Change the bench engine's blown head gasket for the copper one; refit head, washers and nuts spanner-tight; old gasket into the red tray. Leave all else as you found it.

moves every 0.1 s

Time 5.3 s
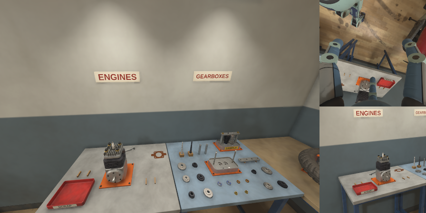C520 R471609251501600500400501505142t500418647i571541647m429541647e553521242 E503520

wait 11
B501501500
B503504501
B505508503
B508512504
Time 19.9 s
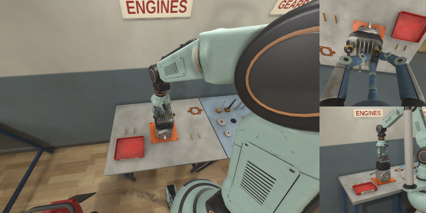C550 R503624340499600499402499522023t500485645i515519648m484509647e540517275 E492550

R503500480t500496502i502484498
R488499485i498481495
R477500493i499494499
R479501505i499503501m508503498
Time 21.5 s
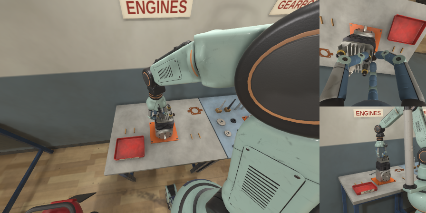C550 R497624337500600499402501522023t500478648i516507646m486512646e538517276 E492550

R511499521t500504499m500499500
R517500507t500510497m495496501
R520500490t500504498
R513500480t500500499i500497500
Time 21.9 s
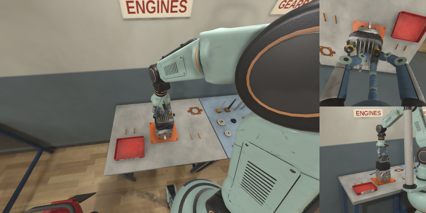C550 R503624340499600499402499522023t500484645i516519647m485510647e541517275 E492550

R502500480t500497501i502485499
R487500486i499482496
R477500493i499495499
R479501505i499504500m507505498
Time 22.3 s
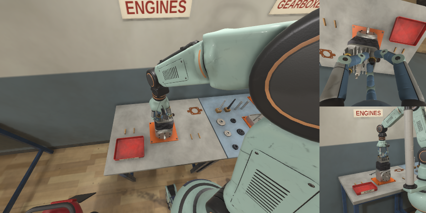C550 R499624335500600500402500522024t500481646i517502645m476506648e540516272 E492550

R489501515i499507501m515509496
R503500521i500505501m507503498
R511499522m500499500
R517500508t500510496m496497501
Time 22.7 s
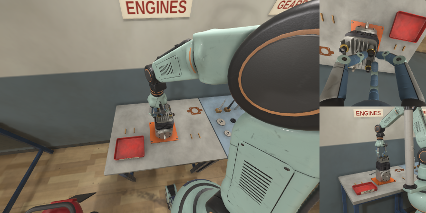C550 R498623341500600499402500522022t500478648i516509646m488513645e538518278 E492550

R520500490t500505498m496497501
R513500480t500500501
R503500479t500497502i501486498
R488500485t500497501i499482496
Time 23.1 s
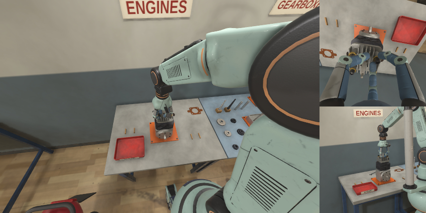C550 R504624336499600500402500522022t500482647i518510647m484509646e541516273 E492550

R477500493i499496499
R479501505i499504501m507505500
R488501515i499507501m515509498
R502500521m508504499
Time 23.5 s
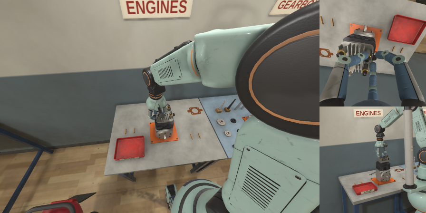C550 R497624336500600499402500522022t500480647i516506646m483510647e538517275 E492550

R511499522t500504499m500499500
R517500508t500510496m496497500
R520500490t500505498m496497500
R513499480t500501500i500498500m497499500
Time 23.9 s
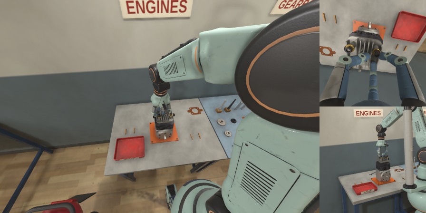C550 R503623340499600499402500522023t500484645i517518647m485510646e541517275 E492550

R503500479t500497502i500487499
R488500486t500497501i498483497
R478500493i499496499
R486501503i499503500m507504499
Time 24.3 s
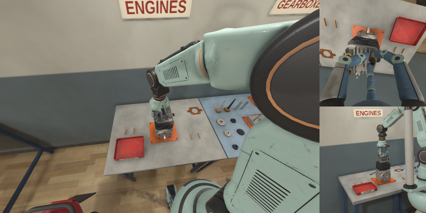C550 R501623335500600500402500522024t500481647i517503646m477505647e540516272 E492550

R501501511i500507501m516508498
R507499510m509503498
Rm500499500
R500500501i500501500m495497501
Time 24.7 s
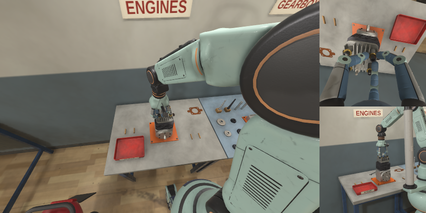C550 R501623338500600499402500522020t500481646i516509647m489513646e540517274 E492550

Rm495497501
hold
hold
R493500502
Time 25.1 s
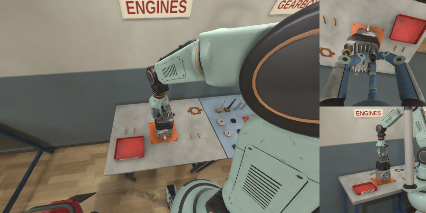C550 R501623338500600499402500522021t500481646i516509647m484509647e540517274 E492550

R487500505
R495501511
R507500515t500505499
R517500504t500510497
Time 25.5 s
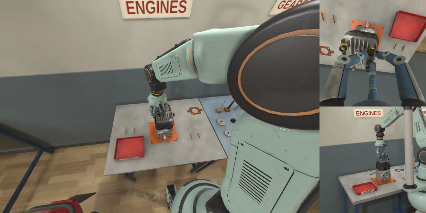C550 R499623342500600499402500522022t500480647i516509647m484509647e538518278 E492550

R521500489t500504499
R513500481t500499500
R502500480i502485498
R487499486t500497501i498481496
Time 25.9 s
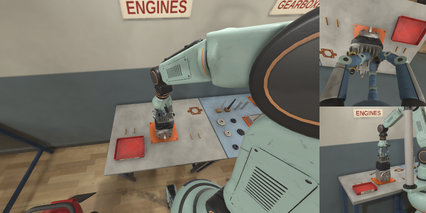C550 R504623336499600500402500522022t500482646i518510647m484509647e541516272 E492550

R477500493i499495499
R480501505i499504501m506505499
R489501515i500507502m515509497
R503500521i500505501m507503498
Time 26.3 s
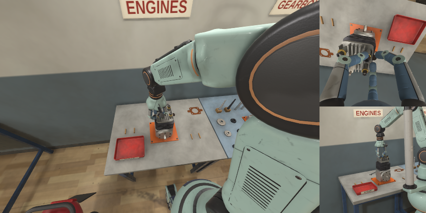C550 R497623337500600499402501522024t500477648i516507646m485512646e539517276 E492550

R511499522t500505498m500499500
R517500508t500510496m496496501
R520501489t500504498m496497501
R513500480t500499500
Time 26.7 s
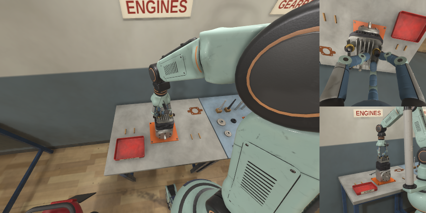C550 R503623340499600499402499522022t500484645i516518648m485510646e541517275 E492550

R503500479i501486498
R488499486t500497501i498481495m499500500
R477500493i499495499
R479501505t500499501i499504501m506505499
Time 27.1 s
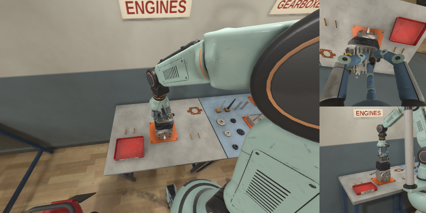C550 R499623335500600500402500522024t500481646i517501645m476505648e540516272 E492550

R489501516i500508502m515509497
R502500521m508504498
R511499521t500505498m500499500
R517500507t500511496m496496501
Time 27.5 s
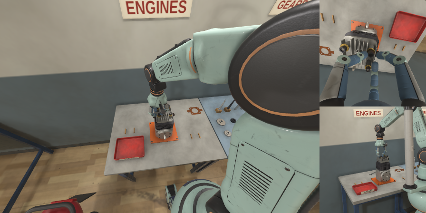C550 R498623341500600499402500522023t500478648i516509646m488514645e538518278 E492550

R520500490t500505498m496497501
R514500480t500500501
R503500480t500496502i499487498
R487499486i497485496
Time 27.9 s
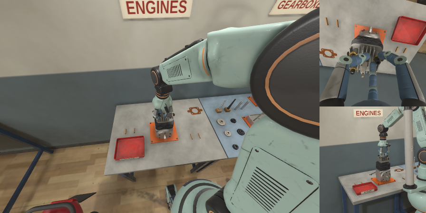C550 R504623337499600499402500522022t500484646i518512647m484510646e542516272 E492550

R476500493t500498500i499496499m499500500
R479501505i499503501m506505500
R489501516i500506501m515509497
R503500521m507503499
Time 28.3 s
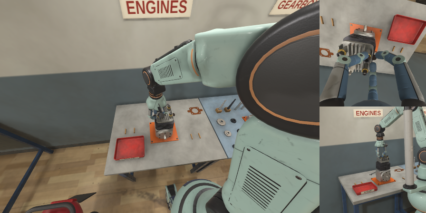C550 R497623337500600499402500522022t500480647i516507646m483511647e539517275 E492550

R511499521t500505499m500499500
R517500507t500511497m496496501
R520500489t500505498
R513500480t500499500i500498500m498499500
